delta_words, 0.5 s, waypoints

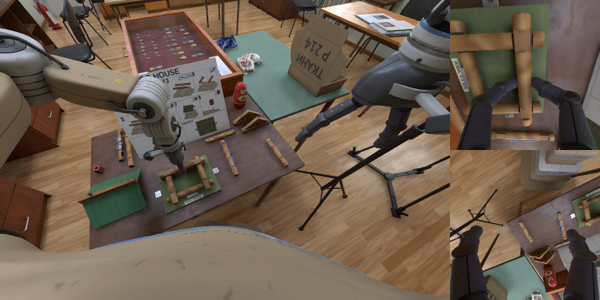R 221 236 176, 0 100 0, -100 0 9, 126, tips 0 -74 146, 0 74 147. L -162 526 264, 0 100 0, -41 0 91, 17, tips 0 16 146, 0 -17 146. Base. Head 5 57. Camera 576, 0 84 54, 100 0 0

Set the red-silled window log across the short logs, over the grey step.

R right 0 L right 0 open 18t500510500i500491500 B500500500
